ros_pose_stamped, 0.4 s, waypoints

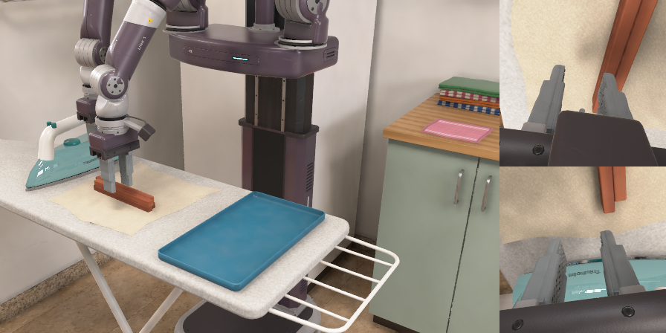R 436 -134 974, -1 0 -100, 100 -3 -1, 36. L 522 10 944, 0 0 -100, -100 4 0, 36. Base. Camera 1226 852 1425, -76 -53 -38, -58 82 1
right_pose: {position: {x: 0.4365, y: -0.1337, z: 0.9738}, orientation: {x: -0.716, y: -0.698, z: 0.006, w: 0.004}}
right_gripper: {position: 0.0360}
left_pose: {position: {x: 0.5224, y: 0.0097, z: 0.9437}, orientation: {x: 0.694, y: -0.720, z: 0.002, w: 0.000}}
left_gripper: {position: 0.0362}
base: {forward: 0.0000, left: 0.0000, turn_left: 0.000}

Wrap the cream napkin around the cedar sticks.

right_pose: {position: {x: 0.5424, y: -0.1172, z: 0.9452}, orientation: {x: -0.717, y: -0.697, z: 0.003, w: 0.001}}
left_pose: {position: {x: 0.5820, y: 0.0598, z: 0.9267}, orientation: {x: 0.694, y: -0.720, z: 0.003, w: -0.002}}
base: {forward: -0.0001, left: -0.0004, turn_left: 0.000}
